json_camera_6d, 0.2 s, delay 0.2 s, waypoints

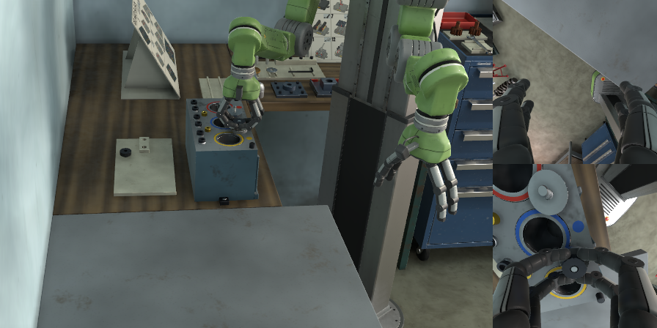R -19 -96 1845, -6 86 51, 99 12 -9, 8, tips 19 -13 130, 18 11 130, -18 7 129, -18 -7 129. L 326 58 1367, -6 86 51, -67 -41 61, 126, tips 18 74 147, 18 -74 147, -18 -74 147, -18 74 147. Base. Camera 1017, 6 -86 -51
{"right": {"position": [-0.019, -0.096, 1.845], "rotation": [0.140, -0.494, 0.858, 0.988, 0.124, -0.090], "gripper": 0.008, "thumb": [0.019, -0.013, 0.130], "index": [0.018, 0.011, 0.130], "middle": [-0.018, 0.007, 0.129], "ring": [-0.018, -0.007, 0.129]}, "left": {"position": [0.326, 0.058, 1.367], "rotation": [-0.736, 0.309, -0.603, -0.675, -0.412, 0.612], "gripper": 0.126, "thumb": [0.018, 0.074, 0.147], "index": [0.018, -0.074, 0.147], "middle": [-0.018, -0.074, 0.147], "ring": [-0.018, 0.074, 0.147]}, "base": [0.000, 0.000, 0.000]}

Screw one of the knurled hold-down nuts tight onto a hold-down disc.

{"right": {"position": [-0.020, -0.096, 1.845], "rotation": [0.844, -0.223, 0.488, 0.533, 0.456, -0.713], "gripper": 0.000, "thumb": [0.019, -0.006, 0.126], "index": [0.018, -0.002, 0.123], "middle": [-0.018, 0.000, 0.125], "ring": [-0.018, 0.001, 0.124]}, "left": {"position": [0.325, 0.057, 1.367], "rotation": [-0.735, 0.308, -0.604, -0.675, -0.411, 0.613], "gripper": 0.126, "thumb": [0.018, 0.074, 0.147], "index": [0.018, -0.074, 0.147], "middle": [-0.018, -0.074, 0.147], "ring": [-0.018, 0.074, 0.147]}, "base": [0.000, 0.000, 0.000]}
